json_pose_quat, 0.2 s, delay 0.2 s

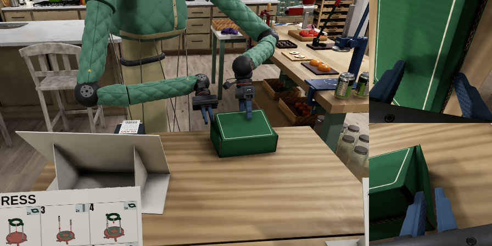R 629 -102 874, 78 -39 -49, -46 -89 -1, 14. L 716 28 893, 37 -19 -91, -81 42 -41, 67. Base. Camera 1410 -792 1449, -71 51 -49, 59 81 -2
{"right": {"position": [0.629, -0.102, 0.874], "rotation": [0.115, 0.839, -0.206, 0.491], "gripper": 0.014}, "left": {"position": [0.716, 0.028, 0.893], "rotation": [0.109, -0.510, 0.834, -0.180], "gripper": 0.067}, "base": [0.000, 0.000, 0.000]}

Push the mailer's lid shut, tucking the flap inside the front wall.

{"right": {"position": [0.626, -0.104, 0.873], "rotation": [0.116, 0.842, -0.204, 0.486]}, "left": {"position": [0.710, 0.031, 0.900], "rotation": [0.017, -0.521, 0.853, -0.031], "gripper": 0.078}}
